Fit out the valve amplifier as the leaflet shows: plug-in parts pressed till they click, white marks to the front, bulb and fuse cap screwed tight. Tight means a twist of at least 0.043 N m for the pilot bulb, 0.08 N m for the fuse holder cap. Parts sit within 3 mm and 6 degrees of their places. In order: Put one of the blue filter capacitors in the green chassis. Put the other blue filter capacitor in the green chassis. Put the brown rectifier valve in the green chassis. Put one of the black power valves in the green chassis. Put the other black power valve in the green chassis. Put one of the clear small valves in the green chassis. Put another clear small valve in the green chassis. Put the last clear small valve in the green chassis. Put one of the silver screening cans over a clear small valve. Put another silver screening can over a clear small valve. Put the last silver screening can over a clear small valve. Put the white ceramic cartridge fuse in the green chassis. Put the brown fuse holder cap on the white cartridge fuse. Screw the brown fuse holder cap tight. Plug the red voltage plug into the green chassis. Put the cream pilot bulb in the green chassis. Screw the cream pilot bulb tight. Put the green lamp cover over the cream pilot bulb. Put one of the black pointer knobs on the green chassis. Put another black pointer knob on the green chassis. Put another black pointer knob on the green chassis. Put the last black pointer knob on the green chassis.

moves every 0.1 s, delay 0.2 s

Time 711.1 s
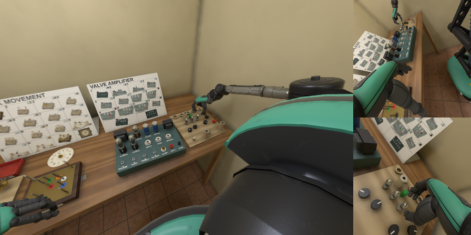C544 R544629397501600500422501562034t515522624i524571625m506571625r490540566l479539559e597547314 L411609251500600501438500422096t515512623i521394624m504394625r487393622l472396602e399541153 E463542

hold
hold
R499504500t500502500i500498500m500498500
R499508499t501505499i499498500m500497499
R500513499t500501500m500499500
R500515500t500505499i499498499m500497499
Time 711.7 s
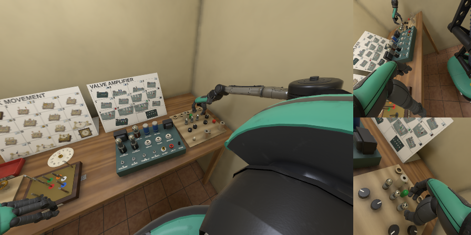C544 R544630397501600500421501562032t515523624i524570625m506570625r490540566l479539559e597547315 L411609251500600501438500422096t515512623i521394624m504394625r487393622l472396602e399541153 E463542

R500517500t501512498i500494499m500494499r500501498l500500498
R500516500t500500501i501500500m501500500r500501500l500500501
R500510500t500495501i501503501m500503501r500500501l500500501
Rm500504501
R500500500
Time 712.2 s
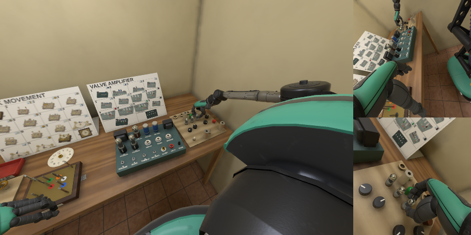C544 R544638396501600500421501562022t515530624i524567625m506567624r490540565l479539559e594550316 L411609251500600501438500422096t515512623i521394624m504394625r487393622l472396602e399541153 E463542

hold
Rt500502500i500497500m500498500
Rt500508500i500492500m500492500
Rt500503500i500496500m500497500
Rt500508499i499497499m500497499r500500499l500500499
Rt500500501i500498500m500498500r500501500l501500500
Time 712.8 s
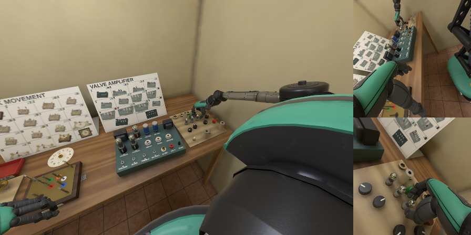C544 R544639397501600500421501562023t515528624i524566625m506566625r490540566l478539560e594551316 L411609251500600501438500422096t515512623i521394624m504394625r487393622l472396602e399541153 E463542

Rt500502500i500496500m500496500r500500501
Rt500497500m500496500r500500501
Rt500504499i499499500m500499500
Rt501516495i499495498m500495497r500500498l500500498
Rt503527490i498490496m500491495r500500497l500500497
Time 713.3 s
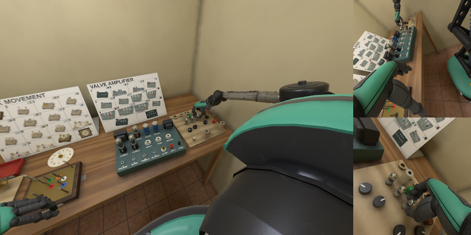C544 R544639397501600500421501562016t515530624i524561625m506562625r490540566l479539560e594551316 L411609251500600501438500422096t515512623i521394624m504394625r487393622l472396602e399541153 E463542

R500498500t503528489i498486495m499487494r500500497
R500491500r500500497l501500497
R499482499r500500497
R496473497r500500497l501501498
R492467494t502519493i498490496m500491496r500500497l500500498
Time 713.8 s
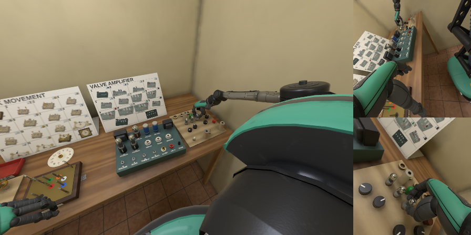C544 R544637397501600500421501562012t515534624i524560625m505561625r490540563l479539556e595550316 L411609251500600501438500422096t515512623i521394624m504394625r487393622l472396602e399541153 E463542

R482464486t502517494i498491497l500500498
R471465478t502519493i498490496r500501497l500500498
R460472470t503522492i498489496m500489496l500501498
R452479464t503525490i498487495m500488495
R448484461t503526489m500487494r499501499l500501499
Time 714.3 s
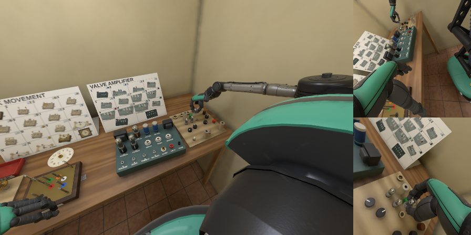C544 R537621391501600501422500562012t515534624i524560625m505561625r491540558l479540553e600544312 L411609251500600501438500422096t515512623i521394624m504394625r487393622l472396602e399541153 E463542

R447486460l500501499
R447488460r499501499
R448487461e486505513
R448487461
R447487461
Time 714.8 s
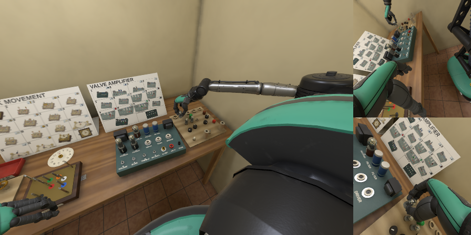C544 R511613372501600501422500562012t515534624i524560625m505561625r490542556l478541551e599544313 L411609251500600501438500422096t515512623i521394624m504394625r487393622l472396602e399541153 E463542

R447489459
R448490460
R451500463
R456513467
R469527476
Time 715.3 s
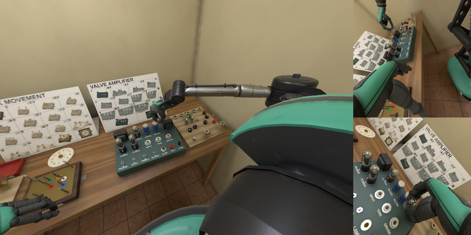C544 R483607351501600501422500562012t515534624i524560625m505561625r490542556l478541551e585549323 L411609251500600501438500422096t515512623i521394624m504394625r487393622l472396602e399541153 E463542

R483534487e480514504
R494533495e491511500
R499526498e495508499
R501515499t503525490r500501499e499507498
R500505500e500503499
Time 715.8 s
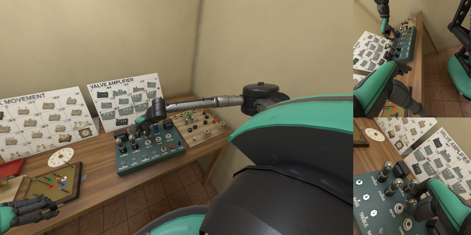C544 R469619341501600501422500562012t515534624i524560625m505561625r490542556l478541551e572558327 L411610251500600501438500422096t515512623i521394624m504394625r487393622l472396602e399541153 E463542

hold
hold
R502503500502500502500
R503507499504500504500
R503508498503500504500t502524490m500488494
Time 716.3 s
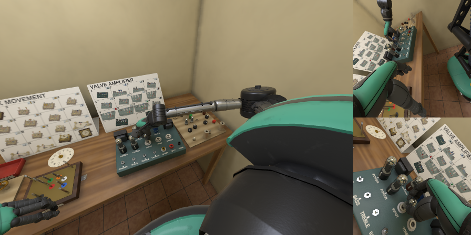C544 R468623341501600501422500562012t515534624i524560625m505561625r490543556l478541551e572560327 L411610251500600501438500422096t515512623i521394624m504394625r487393622l472396602e399541153 E463542

R501508498
R500508500
R500510500
R501512500
R501514501t503526490
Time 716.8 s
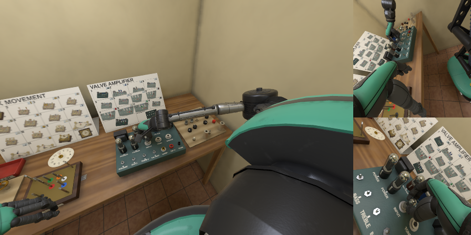C543 R469627341496600505422494562012t515534624i524560625m506561624r490543556l478541551e573561326 L410610251500600501438500422096t515512623i521394624m504394625r487393622l472396602e399541153 E463542

hold
Rt504527489i498488496
hold
hold
R500504500
R500499500
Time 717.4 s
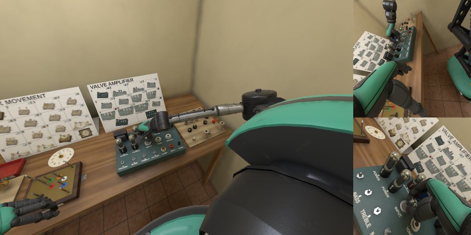C543 R469628341496600505422493562011t514534623i524560625m506561624r490543556l478541551e573562326 L410610251500600501438500422096t515512623i521394624m504394625r487393622l472396602e399541153 E463542

R500499501
hold
R500499500
hold
Rt502520493i497491497m500490496
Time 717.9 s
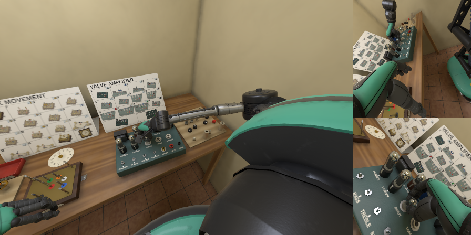C544 R469628340496600504422495562012t515534624i525560625m506562624r490543556l478541551e574562325 L411610251500600501438500422096t515512623i521394624m504394625r487393622l472396602e399541153 E463542

R500500500t501507498i499497499m500496499
R500501501t500499500i501500500m500501500
Rt500499500i501501500
R500501500t500499500i500502500m500502500
Rt500499500i500503500m500502500
Rt500495500i500505500m500505500r500499501l500499501
Rt500494500i499505500r500497503l501498503
Ri499503500m500502500r500499506l500499505
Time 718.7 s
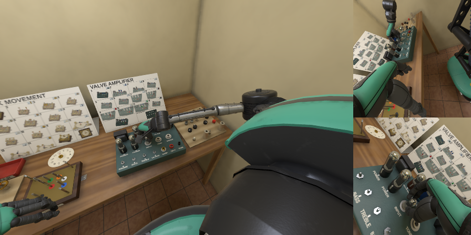C544 R469628340496600504422494562018t515531624i525564625m506565625r490542556l478541551e574562325 L411610251500600501438500422096t515512623i521394624m504394625r487393622l472396602e399541153 E463542

R500498500t500497500i499502500m500501500r500499504l500499503
R501489501i500502500l500500502
R504478504500499500500m500501500r500500502l501500502
R512471510500495499500i500501500r500500502
R522472519500492499500r500500502
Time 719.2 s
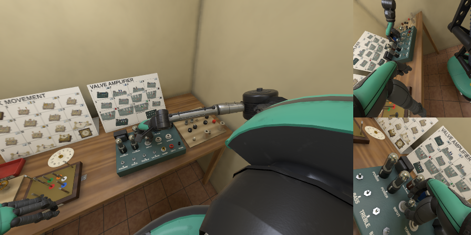C544 R469625341496600505422494562029t515525624i524569625m506569625r490540561l478539556e574561325 L411610251500600501438500422096t515512623i521394624m504394625r487393622l472396602e399541153 E463542

R534480529499489499500r500500502l500500502
R543489537499486499500r500500502
R549497542499485499500r500500502l500500502
R550502544499484499500
R551504545499484499500r500500501
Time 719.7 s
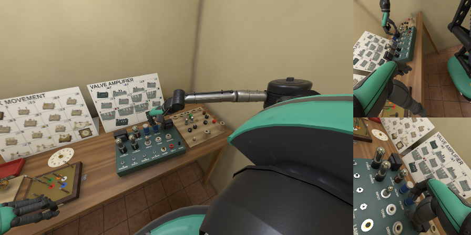C544 R485615354498600503411497546030t515525624i524569625m506569625r490540565l478539559e586551322 L411610251500600501438500422096t515512623i521394624m504394625r487393622l472396602e399541153 E463542

R551505544499484499500
R550506543500484499500
R547509540500484499500
R540516534500486498500e488506509
R531522527500489499500
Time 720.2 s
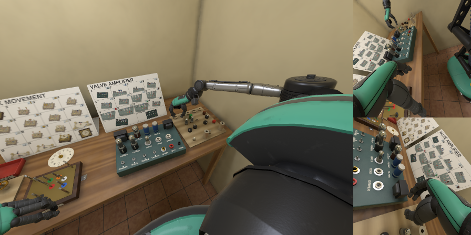C544 R512618377499600501402499520030t515525624i524569625m506569625r490540566l478539559e594547317 L411610251500600501438500422096t515512623i521394624m504394625r487393622l472396602e399541153 E463542

R520525518500493499500
R511526509
R504517503
hold
R501500500
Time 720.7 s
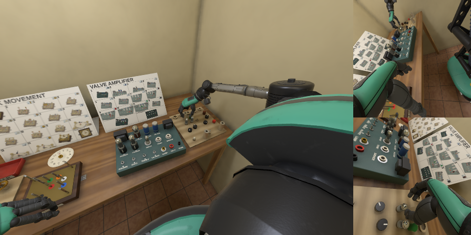C544 R524629387501600500400501506030t515525624i524569625m506569625r490540566l478539559e588552321 L411609251500600501438500422096t515512623i521394624m504394625r487393622l472396602e399541153 E463542

hold
hold
R500504500500499500500
R501508500
R500513500
R500515500
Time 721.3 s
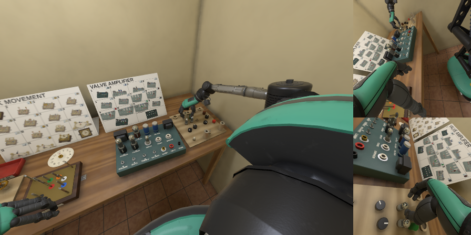C544 R525630387501600501400501506030t515525624i524569625m506569625r490540566l478539559e587552321 L411609251500600501438500422096t515512623i521394624m504394625r487393622l472396602e399541153 E463542

R500517500
R500516500501500500500
R500510500
hold
hold
